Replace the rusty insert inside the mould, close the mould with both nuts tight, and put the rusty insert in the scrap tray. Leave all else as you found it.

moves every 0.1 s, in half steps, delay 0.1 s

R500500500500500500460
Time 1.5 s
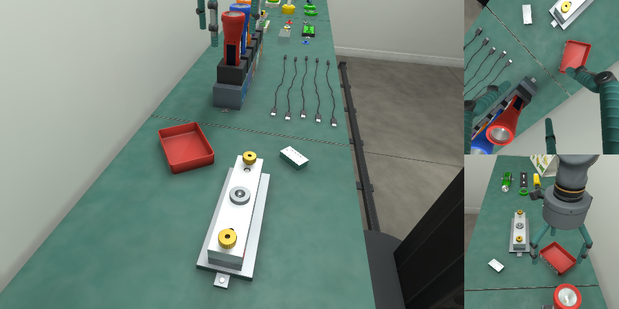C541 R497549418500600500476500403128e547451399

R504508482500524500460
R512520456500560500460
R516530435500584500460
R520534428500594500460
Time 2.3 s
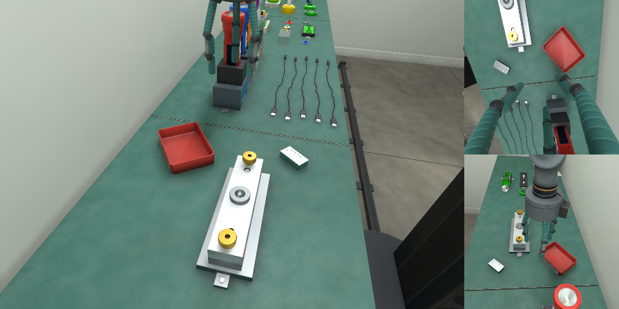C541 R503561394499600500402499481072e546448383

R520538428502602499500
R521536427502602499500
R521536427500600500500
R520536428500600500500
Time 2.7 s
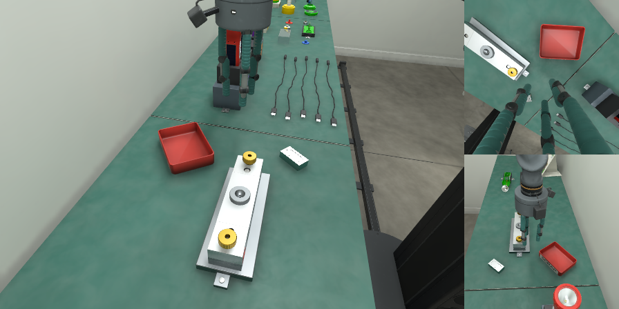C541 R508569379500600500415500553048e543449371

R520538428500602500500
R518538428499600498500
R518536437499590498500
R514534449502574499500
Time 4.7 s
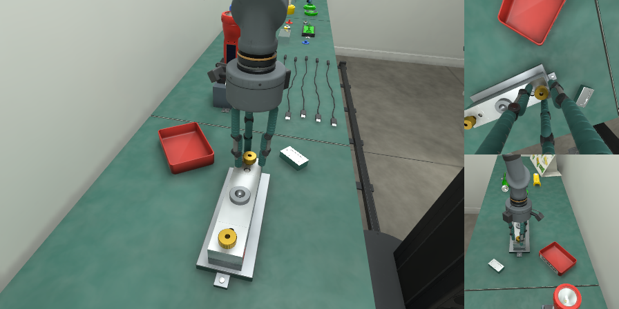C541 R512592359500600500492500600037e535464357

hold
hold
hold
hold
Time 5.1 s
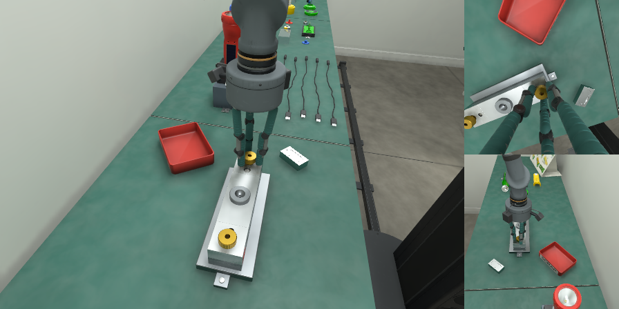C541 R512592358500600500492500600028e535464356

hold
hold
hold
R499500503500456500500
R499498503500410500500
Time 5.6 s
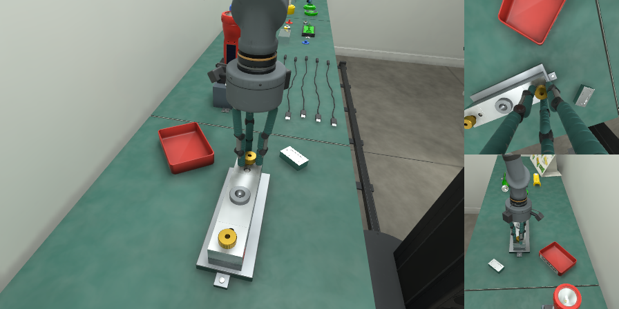C541 R512592358500600500480500598028e535464357

R499498503500392500500
R499498503498390501500
R499498503498388501500
R501498502498388501500
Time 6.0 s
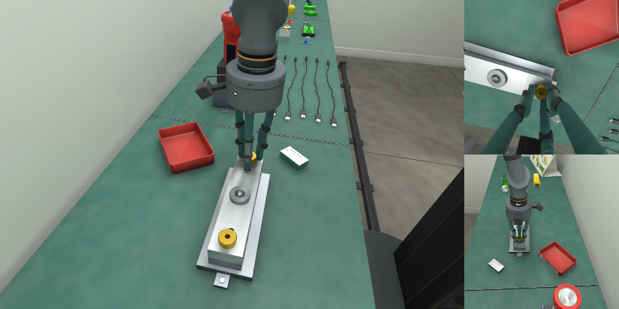C541 R512592358500600500415500553028e533463357

R501498502498390501500
R501498502498390501500
R501498502498390501500
R501498502498390501500
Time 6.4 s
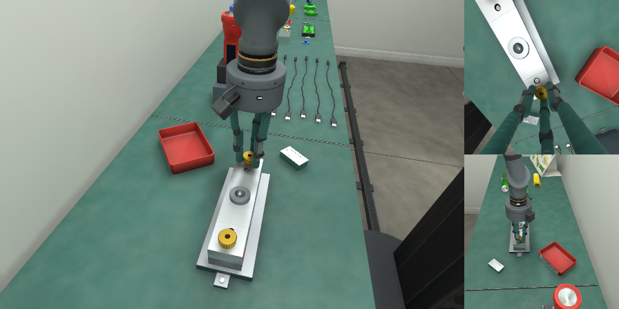C541 R512592358500600500403500475028e533463358

R501498502498388501500
R501498502499390498500
R501498502499388498500
R501498502499388498500
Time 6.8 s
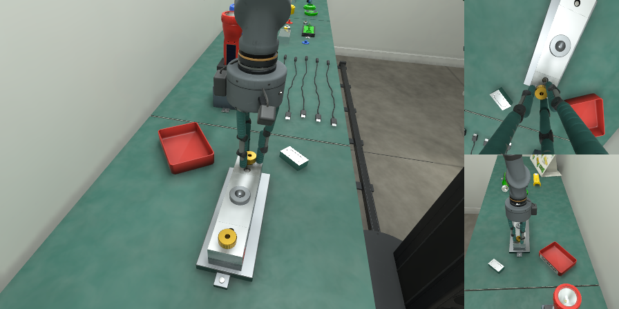C541 R512592358500600500452500412028e532463360

R501498502500388500500
R501498502499390498500
R501498502499390498500
R501498502500390500500
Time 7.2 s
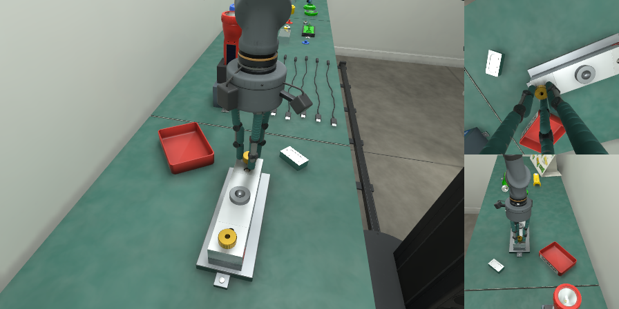C541 R512592358500600500531500405028e532463360

R501498502500388500500
R501498502499388498500
R501498502497390499500
R501498502497390499500
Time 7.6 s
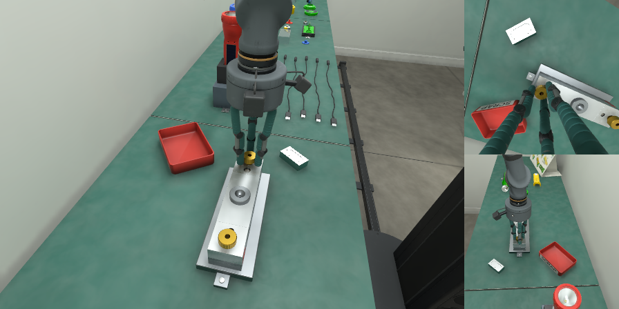C541 R512592358500600500591500458028e533463362

R501498502500390500500
R501498502500388500500
R501498502500388500500
R501498502500390500500
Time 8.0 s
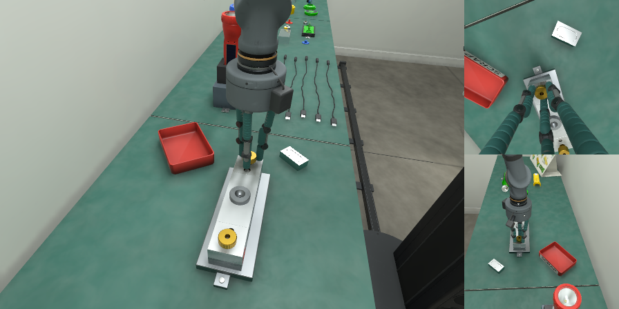C541 R512592358500600500592500539028e534464363

R501500502498392501500
R501500502498406501510
R501500502500480500500
R500500500500562500500
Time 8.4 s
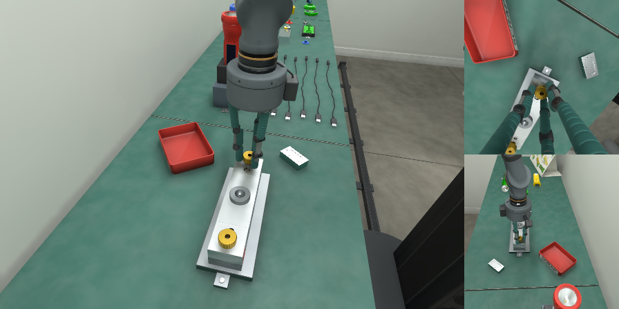C541 R512592359500600500560500580034e534464364

R499500498500602500500
R500500500502610499500
R502500499502610499500
R502500499500610500500
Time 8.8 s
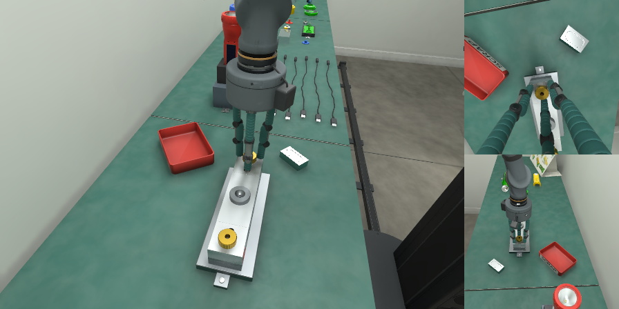C541 R512592359500600500599500514038e534463362

R500500500500610500500
R500500500500610500500
R500500500502610499500
R499500498502608499500
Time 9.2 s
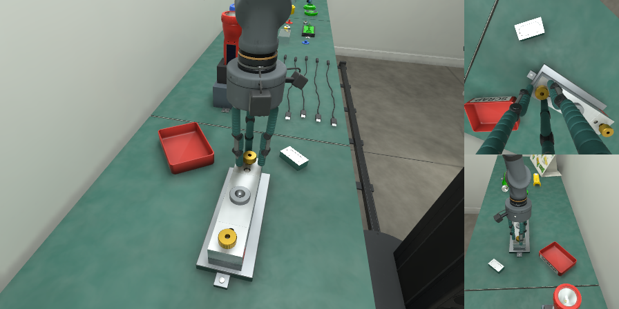C541 R512592359500600500577500437038e533463362

R499500498500608500500
R500500500500610500500
R501498502502610499500
R500498500502610499500
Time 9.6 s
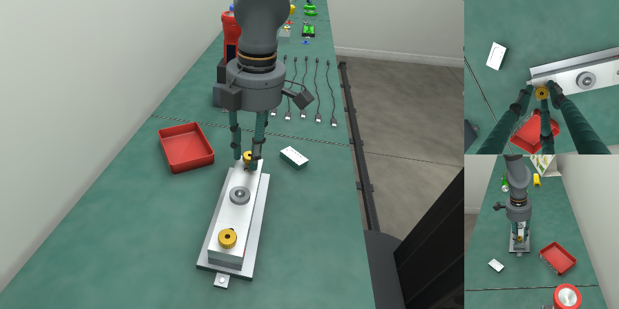C541 R512592359501600500506500400038e532463361

R499500498503610501500
R500500500501608502500
R500500500500608500500
R500500500500608500500
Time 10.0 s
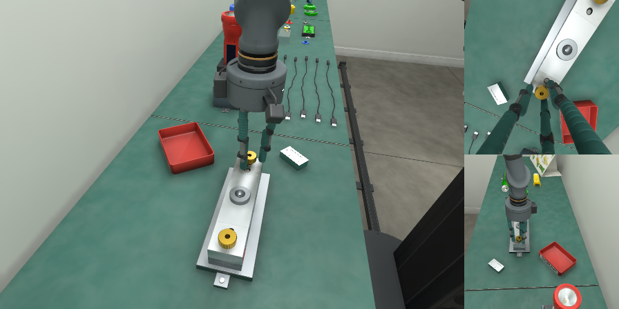C541 R512592358500600500432500427038e532463360

R500500500502610499500
R500500500502610499500
R500500500502610499500
R500500500502610499500
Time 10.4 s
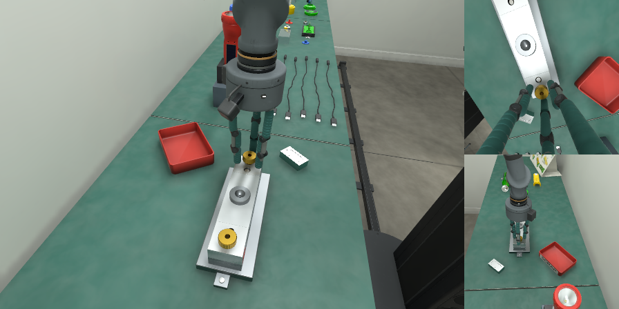C541 R512592358501600500400501501038e533463359

R500500500503608501500
R500500500503602501482
R500500500500572500500
R500500500500528500500
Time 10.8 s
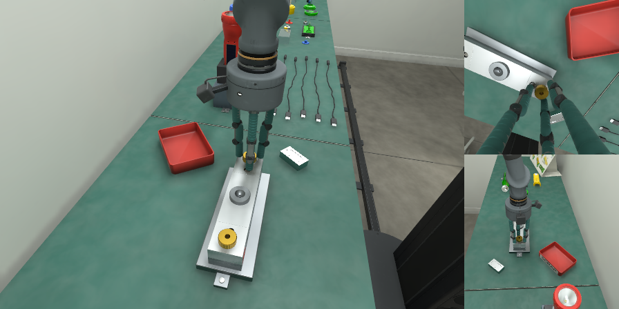C541 R512592358500600500424500566033e533463358

R500500500500466500500
R500500500500414500500
R500500500500392500500
R500500500498388501500
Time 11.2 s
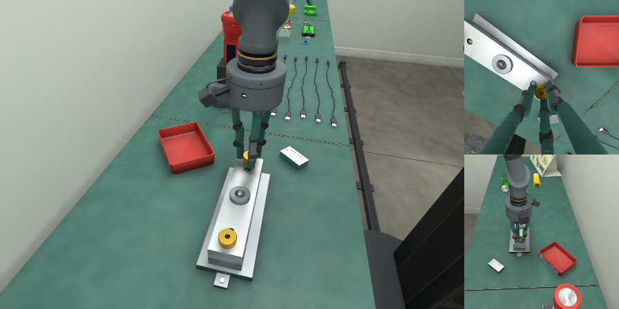C541 R512592358500600500403500523028e533463358

R500500500498388501500
R500500500498388501500
R500500500498388501500
R500500500497388499500
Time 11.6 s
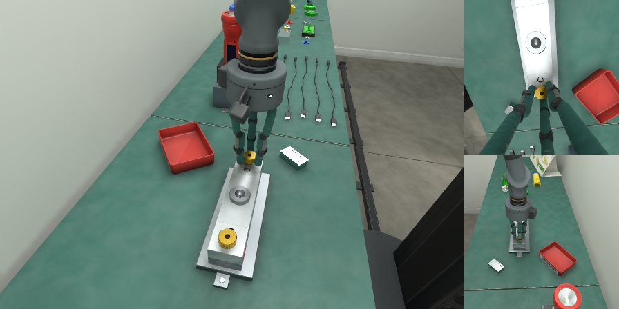C541 R512592358500600500418500443028e532462359

R500500500499390498500
R500500500500390500500
R500500500498388501500
R500500500497388499500
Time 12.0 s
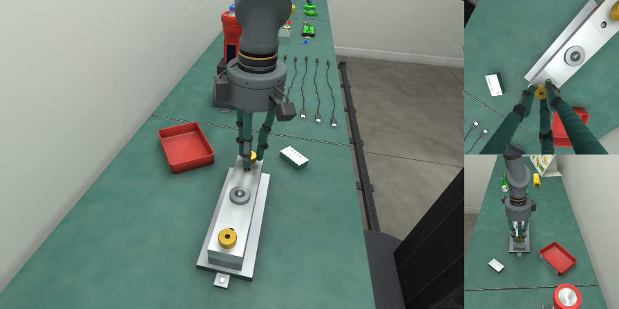C541 R512592358500600500487500401028e532462360

R500500500499388498500
R500500500500390500500
R500500500500388500500
R500500500500388500500
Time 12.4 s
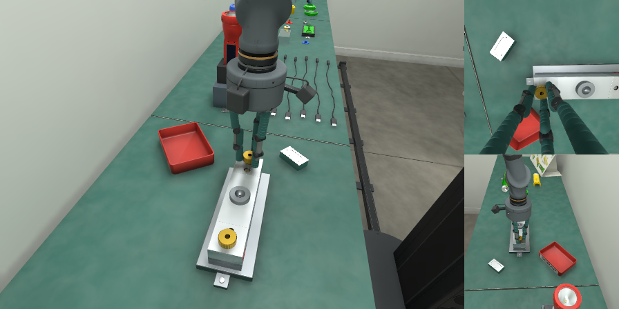C541 R512592358500600500565500424028e533463361

R500500500500388500500
R500500500500388500500
R500500500499388498500
R500500500499390498500
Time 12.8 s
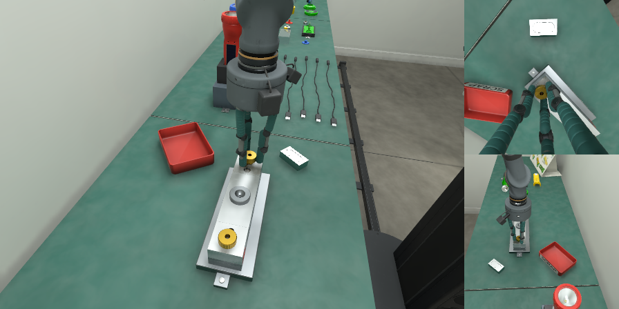C541 R512591358500600500600500497028e534463362

R500500500498390501500
R501500502498388501500
R501500502499388498500
R500500500499396498500
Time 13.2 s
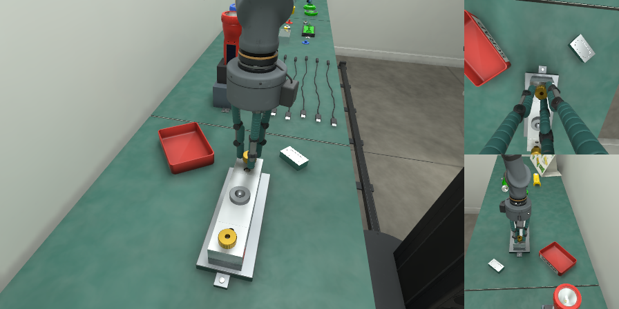C541 R512591358500600500570500571028e535463363

R500500500500434500500
hold
hold
R501500502500500500500
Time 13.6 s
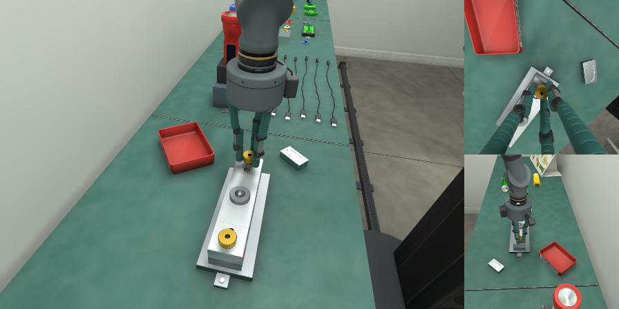C541 R512591358500600500546500589028e535464363

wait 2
R500500500500546500510
R500500500500592500500
R500500500500610500500
R500500500500610500500
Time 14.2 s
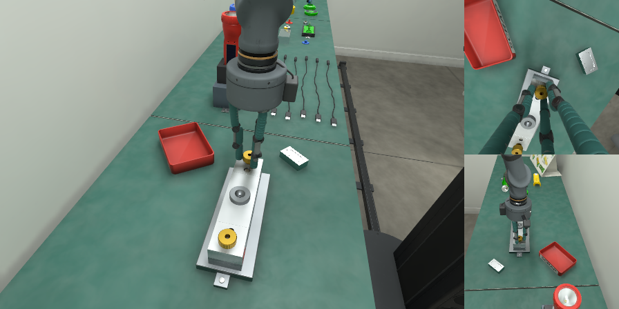C541 R512591359500600500579500561036e535463363

R500500500500610500500
R499500498500610500500
R500500500502610499500
R500500500502610499500
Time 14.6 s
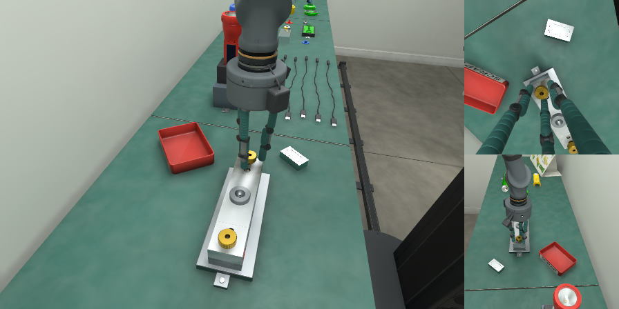C541 R512591358500600500599500483038e534463362

R500500500502610499500
R500500500500610500500
R499500498501610502500
R499500498503608501500
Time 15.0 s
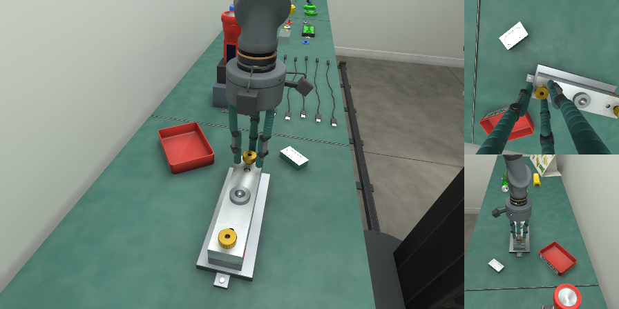C541 R512592358500600500554500416038e533463361

R500500500502608499500
R500500500500610500500
R500500500500610500500
R500500500500610500500
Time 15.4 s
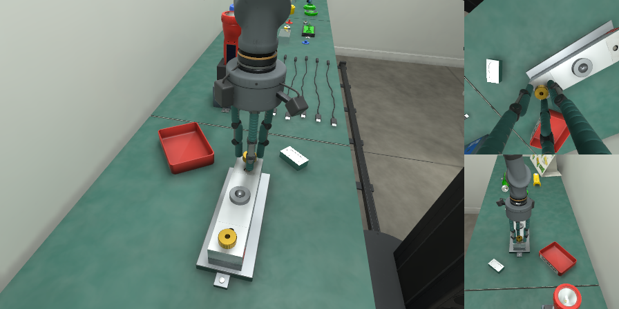C541 R512592358500600500476500403038e532463360

R500500500502610499500
R500500500502608499500
R499500498503608501500
R500500500501610502500
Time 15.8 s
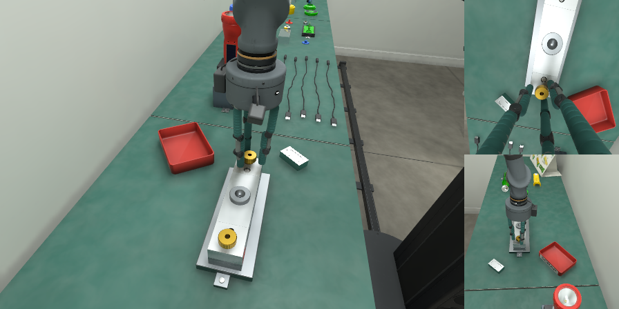C541 R512592358501600500412500452038e532463359

R500500500500610500500
R500500500502610499500
R499500498502610499500
R499500498502610499500
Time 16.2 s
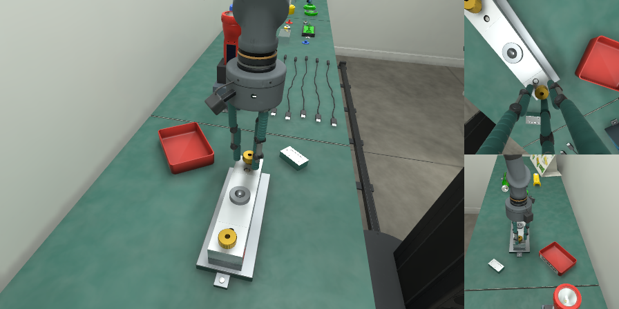C541 R512592358500600500405500532038e533463358

R500500500502608499500
R501500502503602501482
R500500500501572502500
R500500500500528500500
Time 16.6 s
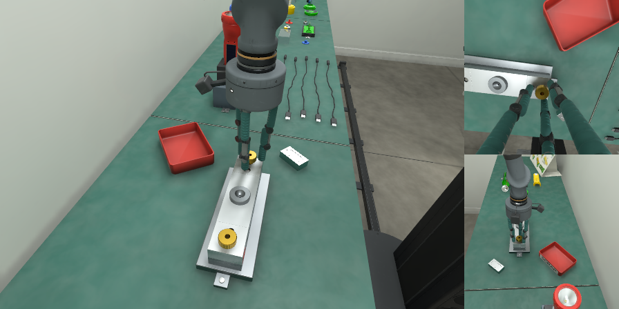C541 R512592358500600500454500589037e534463357

R500500500500466500500
R499500498500414500500
R499500498500392500500
R499500498498388501500
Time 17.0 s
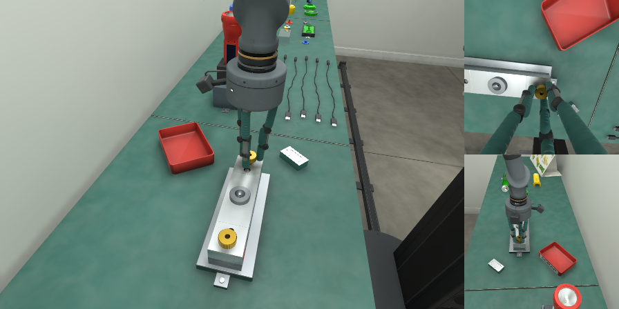C541 R512592358500600500427500568028e533463358

R499500498498386501500
R499500498500388500500
R499500498498390501500
R499500498497390499500
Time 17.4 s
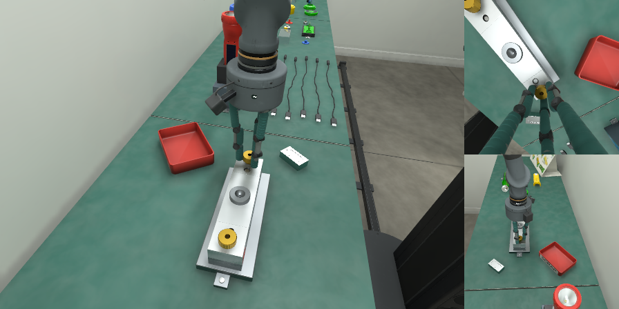C541 R512591358500600500400500491028e533462359

R499500498499390498500
R499500498498388501500
R499500498497390499500
R499500498499390498500
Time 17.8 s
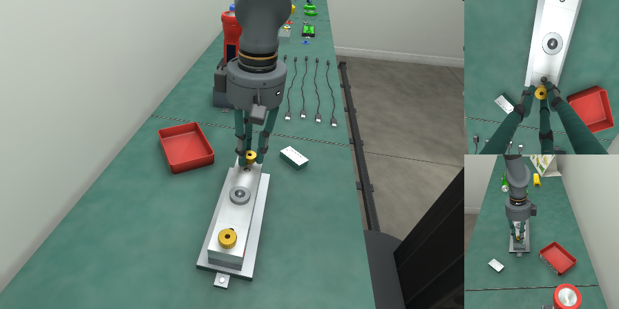C541 R512591358500600500440500420028e532462360

R499500498498390501500
R499500498497388499500
R499500498499388498500
R499500498500388500500
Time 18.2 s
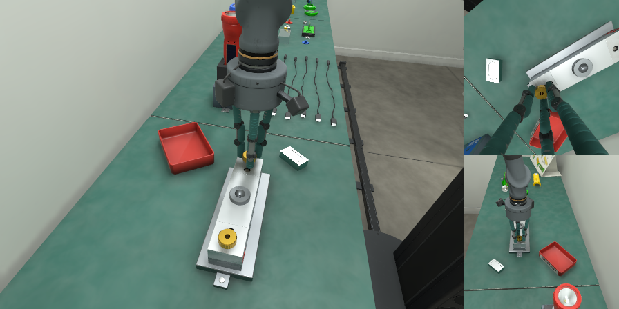C541 R512591358500600500518500402028e533463361

R499500498498388501500
R499500498497388499500
R499500498500390500500
R499500498500390500500
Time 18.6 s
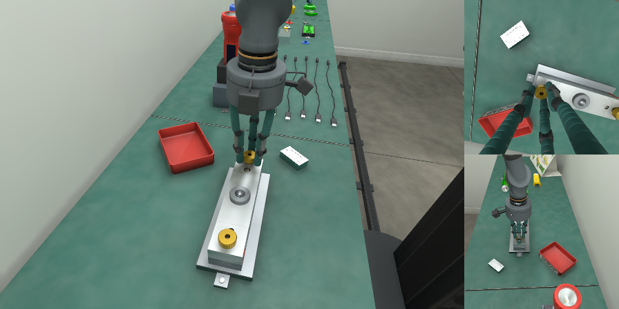C541 R512591358500600500585500447028e534463362

R499500498500388500500
R499500498498388501500
R499500498497390499500
R499500498500388500500
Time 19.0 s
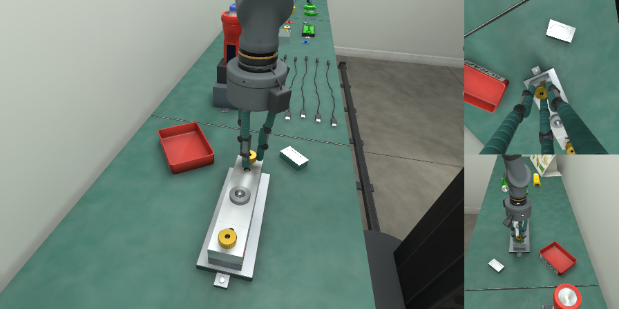C541 R512591358500600500596500527028e534463363

R499500498500388500500
R499500498497404499510
R499500498500482500500
R500500500500564500500
